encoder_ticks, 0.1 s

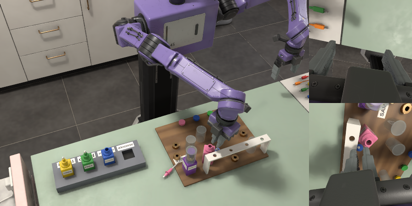R joints 115 2 41 40 -5 -106 128, 647 -131 1007, -5 -5 -100, -94 -32 7, 12. L joints 152 69 31 117 -42 -101 67, 433 339 981, 0 0 -100, 0 -100 0, 94. Torso joints 711. Base. Camera 1214 -629 1971, -62 28 -73, 41 91 0
3354,2073,2519,2499,1986,837,3507,12,3782,2838,2405,3378,1575,898,2815,94,711,0,0,2048

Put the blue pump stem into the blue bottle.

3336,2051,2510,2467,1995,831,3536,12,3782,2839,2405,3378,1575,898,2815,94,711,0,0,2048
